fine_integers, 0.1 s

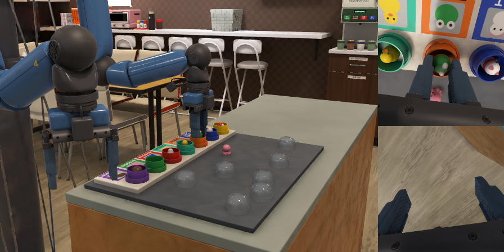R 515 -251 940, 0 0 -100, 56 83 0, 94. L 406 298 867, 1 0 -100, 0 100 0, 26. Base. Camera 1062 -729 1226, -54 80 -27, 83 56 -1
51520,-25120,93961,-9165,-30002,-1,9400,40620,29790,86656,-21,31327,-19,2550,0,0,0

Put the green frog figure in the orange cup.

51510,-25110,93971,-9165,-30003,0,9400,40612,29787,86674,-18,31320,-30,3050,3,5,0
